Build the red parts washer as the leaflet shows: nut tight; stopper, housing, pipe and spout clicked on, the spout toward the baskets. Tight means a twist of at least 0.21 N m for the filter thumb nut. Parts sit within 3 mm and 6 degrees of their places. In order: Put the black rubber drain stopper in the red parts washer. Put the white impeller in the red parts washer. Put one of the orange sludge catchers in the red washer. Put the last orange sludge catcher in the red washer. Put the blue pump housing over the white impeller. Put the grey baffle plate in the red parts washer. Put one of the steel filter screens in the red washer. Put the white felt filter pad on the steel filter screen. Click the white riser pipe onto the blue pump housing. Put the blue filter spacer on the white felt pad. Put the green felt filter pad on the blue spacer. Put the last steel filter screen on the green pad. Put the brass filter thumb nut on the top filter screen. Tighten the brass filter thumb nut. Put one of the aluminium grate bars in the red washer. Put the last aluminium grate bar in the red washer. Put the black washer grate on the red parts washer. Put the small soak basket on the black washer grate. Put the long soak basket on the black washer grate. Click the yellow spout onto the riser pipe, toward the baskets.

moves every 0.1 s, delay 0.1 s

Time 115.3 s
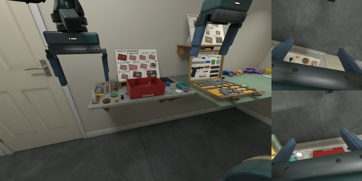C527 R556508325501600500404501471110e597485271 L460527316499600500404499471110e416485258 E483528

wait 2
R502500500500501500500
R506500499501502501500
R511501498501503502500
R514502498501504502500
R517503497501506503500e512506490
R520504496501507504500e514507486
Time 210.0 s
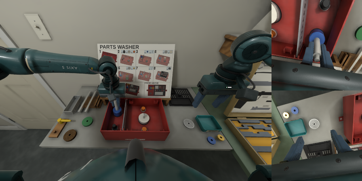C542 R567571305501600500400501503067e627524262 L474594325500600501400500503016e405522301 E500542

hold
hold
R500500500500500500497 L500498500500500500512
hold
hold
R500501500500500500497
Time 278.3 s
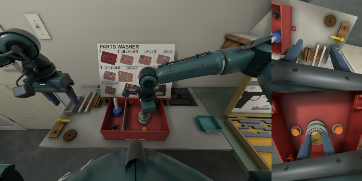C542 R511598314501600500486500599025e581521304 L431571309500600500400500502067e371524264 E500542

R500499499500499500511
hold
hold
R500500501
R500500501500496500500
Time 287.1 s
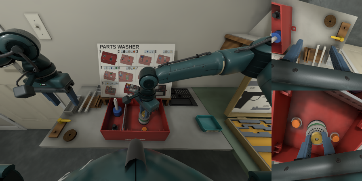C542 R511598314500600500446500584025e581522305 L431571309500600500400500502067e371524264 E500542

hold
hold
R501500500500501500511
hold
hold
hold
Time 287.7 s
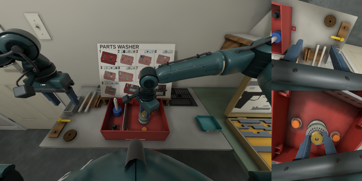C542 R511598314500600500448500585034e582522305 L431571309500600500400500502067e371524264 E500542

R499500500500488500500
R500500500500466500500
R500500500500450500500
R500500500500445500500e499504501
R499500500500444500500
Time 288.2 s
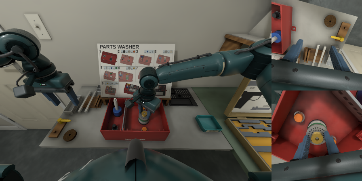C542 R511598314500600500418500558036e582524305 L431571309500600500400500502067e371524264 E500542

R500500500500445500500
R500500500500444500500e501503500
R500500500500444500500
R500500500500444500500
R500500500500444500500
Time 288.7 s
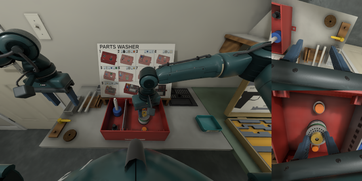C542 R511598314500600500407500462036e582525305 L431571309500600500400500502067e371524264 E500542

R500500500500444500500e501501500
R500500500500445500500
R500499500500444500500
R500500500500444500500
R500500500500456500500e501500500
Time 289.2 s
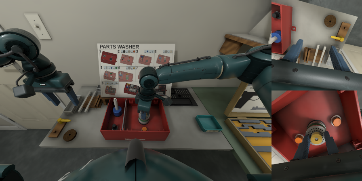C542 R511598314500600499482500402036e583528305 L431571309500600500400500502067e371524264 E500542

R500501500500477500500
hold
hold
hold
R500500500501500500464
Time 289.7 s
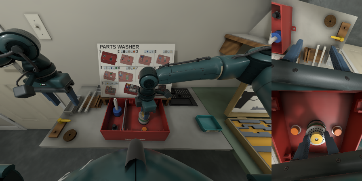C542 R511598314500600499522499402036e583528305 L431571309500600500400500502067e371524264 E500542

hold
R500500500500500500500
hold
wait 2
R500499500500505500500
R500499500500515500500
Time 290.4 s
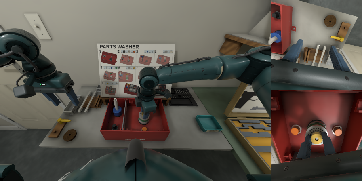C542 R511598314500600500522500402027e583528305 L431571309500600500400500502067e371524264 E500542

R500499500500517500500
R500500500500510500500
hold
hold
R500500499500513500500
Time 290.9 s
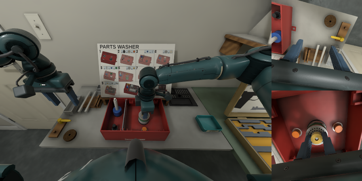C542 R511598314500600500505500400027e583528305 L431571309500600500400500502067e371524264 E500542

R500500499500524500500
R500500500500529500500
R500500500499529500500e499496500
R500500500499529500500
R501500499500529500500
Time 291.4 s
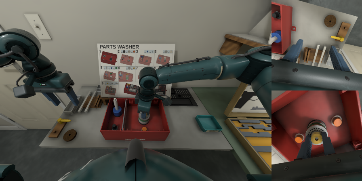C542 R511598314500600500469500405025e583527305 L431571309500600500400500502067e371524264 E500542

R501500499500518500500
hold
hold
R501500499500501500512 L500500500500500500497
hold
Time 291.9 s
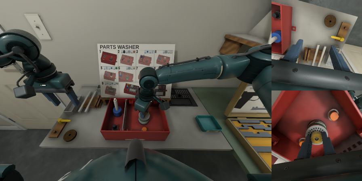C542 R511598314500600500445500416025e583527305 L431571309500600500400500502067e371524264 E500542

L500500500500500500496
hold
L500500500500500500497
hold
L500500500500500500497
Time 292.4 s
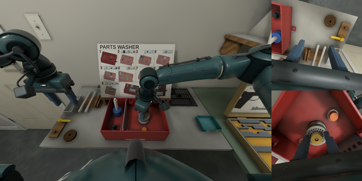C542 R511598314500600500445500417037e583527305 L431571309500600500400500502059e371524264 E500542

hold
L500500500500500500497
hold
L500500500500500500497
hold
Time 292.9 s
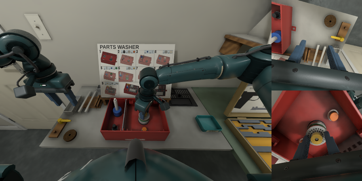C542 R511598314500600500445500417037e583527305 L431571309500600500400500502053e371524264 E500542

L500500500500500500497
hold
L500500500500500500497
hold
L500500500500500500497
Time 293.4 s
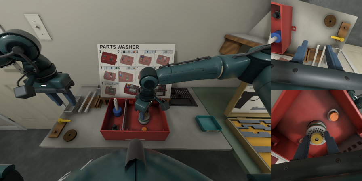C542 R511598314500600500445500417037e583527305 L431571309500600500400500502044e371524264 E500542

hold
L500500500500500500497
hold
L500500500500500500497
hold
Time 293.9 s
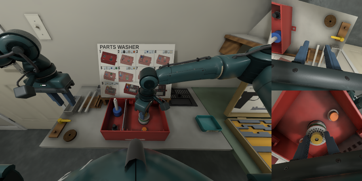C542 R511598314500600500445500417037e583527305 L431571309500600500400500502038e371524264 E500542

L500500500500500500497
hold
L500500500500500500497
hold
L500500500500500500497
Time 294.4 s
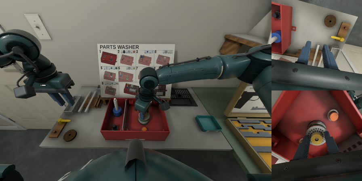C542 R511598314500600500445500417037e583527305 L431571309500600500400500502029e371524264 E500542

hold
R500500500500501500500 L499499501500500500497
R500500500500506500500 L496492505
R500497500500511500500 L493489511
R501485500500509500500 L491501523
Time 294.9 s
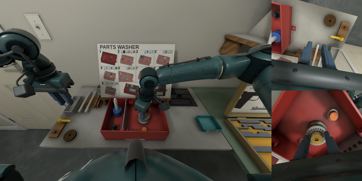C542 R511598314500600500442500419037e583527305 L430570309500600500400500502023e371524264 E500542

R504471500500505500500 L489517534
R516462498500508500500e517479488 L490528539
R530460496500514500500e529476480 L493530540
R539463494500518500500 L496531540
R542468494500519500500 L497532539501501500500
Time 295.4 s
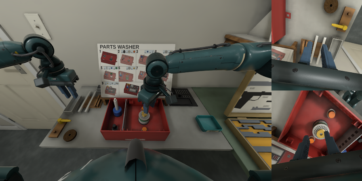C542 R518584313500600500428501430037e590519300 L426578326500600500400500502023e375525271 E500542

R543474494499520499500 L497536537e514506523
R543477494499520499500 L498537533
R543480494500520499500 L499534523
R544483493500520500500 L500530513
R543486493500520500500 L500518505
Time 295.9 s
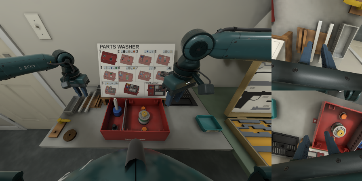C542 R539570309500600500409500460037e609515284 L424595343499600500400499503023e381529283 E500542

R543488493499520499500e527505466
R543492494500520499500e524507466
R541499494500519499500e523512467 L500500500
R533511495500515499500
R522519497500510500500
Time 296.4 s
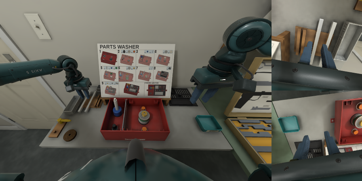C542 R561565306500600500400500494037e623520266 L424600344500600500400500503023e382531284 E500542

R511515498500505500500
hold
R500501500
hold
hold
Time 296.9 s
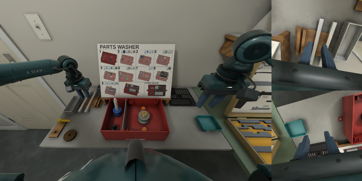C542 R567571305500600500400500504037e627524261 L424600344500600500400500503023e382531284 E500542

hold
L499511500500499500500
L499522500
L499531500500499500500
L499531500
L500527500
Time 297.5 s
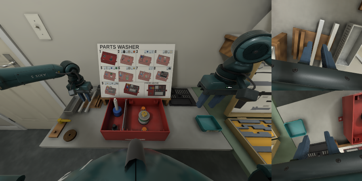C542 R567571305500600500400500504037e627524261 L424608344500600500400499502023e382534285 E500542

L500519501
L500510500
hold
L500500500
hold
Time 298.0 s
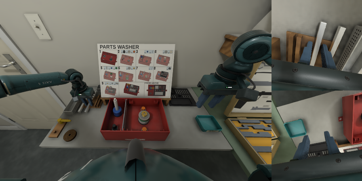C542 R567571305500600500400500504037e627524261 L424616344500600500400500502023e383538286 E500542

L500500501500500500477
L500500500
hold
hold
L500498500
L500488499
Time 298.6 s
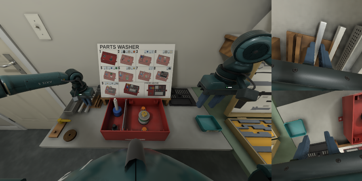C542 R567571305500600500400500504037e627524261 L424616344500600500400500502011e383538286 E500542

L501476498
L502463494e494482491
L503454489
L506449482
L511451476
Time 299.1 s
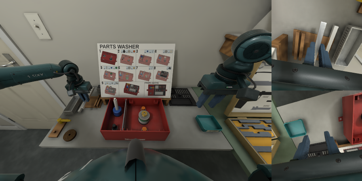C542 R567570305500600500400500504037e627524261 L425602342500600501400500502011e381531282 E500542

L518455471
L525459469
L533465469
L538471469e508484506
L544476470e513480511
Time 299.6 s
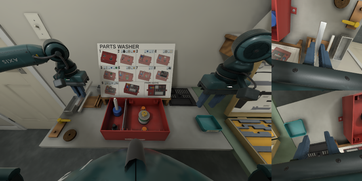C542 R567570305500600500400500504037e627524261 L435579328500600501400500501011e379524278 E500542

L547481473
L550486476
L552491479
L555497481
L556502484e543486529
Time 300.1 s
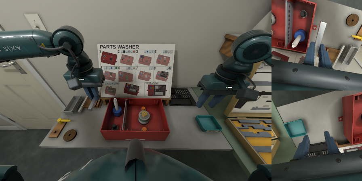C542 R567571305500600500400500504037e627524261 L459570314499600501400499501011e390515287 E500542

L554510487e544489527
L552517490e546496526
L545529494e544507525
L536536497e537513521
L521537499e523515514
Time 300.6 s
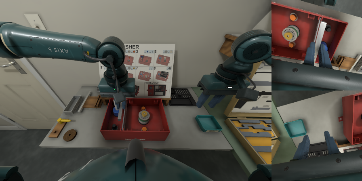C542 R567570305500600500400500504037e627524261 L486577307499600501400499502011e413511301 E500542

R500500500 L509532501
L502522501
L500512501500500500500
hold
L500501501
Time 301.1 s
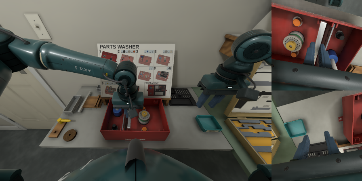C542 R567570305500600500400500503037e627524261 L492591307500600500400500502011e419517305 E500542

hold
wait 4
L500501500
hold
hold
hold
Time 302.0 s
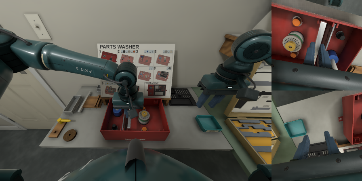C542 R567570305500600500400500504037e627524261 L492591307500600500400500502011e419518306 E500542

L500500499
L499501499
L499503499
L500505500
L500506500
L500506500
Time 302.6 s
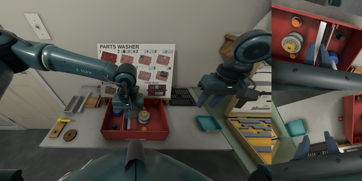C542 R567570305500600500400500504037e627524261 L492592307500600500400500502011e419518306 E500542

L500508500
L500510500
L500511500
L500509501
L500505500
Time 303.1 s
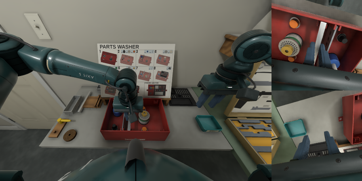C542 R567570305500600500400500504037e627524261 L492597307500600500400500502011e420521307 E500542

L500503500
hold
hold
L500503500500500500512
hold
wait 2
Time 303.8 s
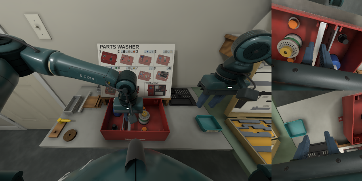C542 R567570305500600500400500504037e627524261 L492598307500600500400500502021e420522307 E500542

L499492500
L498480500
L487473501
L469474503e466485483
L454481505
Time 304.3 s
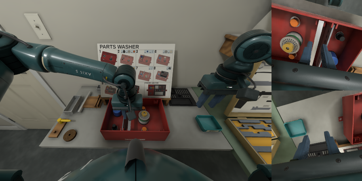C542 R567570305500600500400500504037e627524261 L490592307500600501400500502023e417519305 E500542

L448487507
L447492509
L447495511
L447497513e459507467
L448498516e466507468
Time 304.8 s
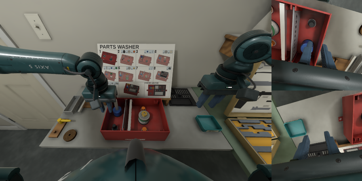C542 R567571305500600500400500504037e627524261 L464585311500600500400500502023e393519291 E500542

L449499518e471509470
L450501520500501500500e475511472
L450503522e481509476
L452504525
L455506529
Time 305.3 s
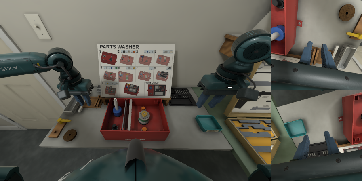C542 R567570305500600500400500504037e627524261 L438585321501600500400501503023e378523276 E500542

L458509532
L463514535
L469519538
L479524533
L490528524
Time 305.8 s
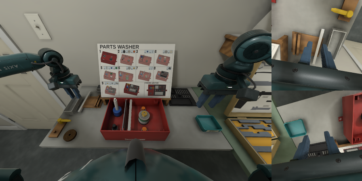C542 R567570305500600500400500504037e627524261 L417591338500600500400500503023e376528275 E500542

L497524513
L500512505
hold
L501500500501500500500
hold
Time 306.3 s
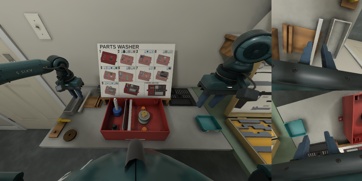C542 R567570305500600500400500504037e627524261 L414600344500600500400500503023e379531280 E500542

hold
L500512500500499500505
L499524501e501505502
L499533501e503507505
L500533501
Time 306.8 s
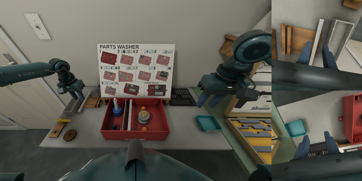C542 R567570305500600500400500503037e627524261 L414605344500600500400500502028e379532280 E500542

L501529500
L500521500
L500511500
hold
hold
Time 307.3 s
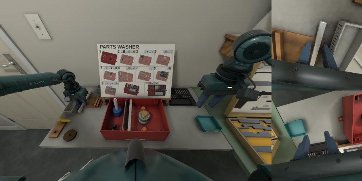C542 R567570305500600500400500504037e627524261 L414617344500600500400500502028e381536282 E500542

L500500500
L500500500500500500472
hold
hold
hold
hold
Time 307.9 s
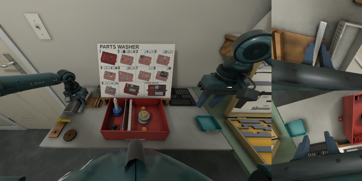C542 R567570305500600500400500504037e627524261 L414618344500600500400500502012e381536282 E500542

hold
L500498500
L500489499
L500476498
L502462494
L505453489
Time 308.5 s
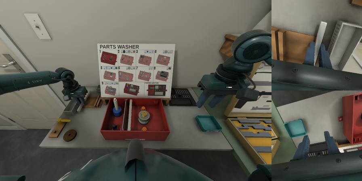C542 R567570305500600500400500504037e627524261 L414613344500600500400500502011e380534281 E500542

L511450482
L518452477e494483487
L527457473e497483491
L534463472e500486496
L541469473e505486503
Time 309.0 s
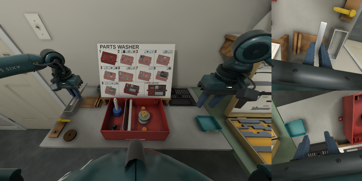C542 R567571305500600500400500504037e627524261 L421589335500600501400500502011e376526275 E500542

L545474475e510485510
L549479477e515484516
L552482479e520482520
L554485481e525482524
L555488482e530482526
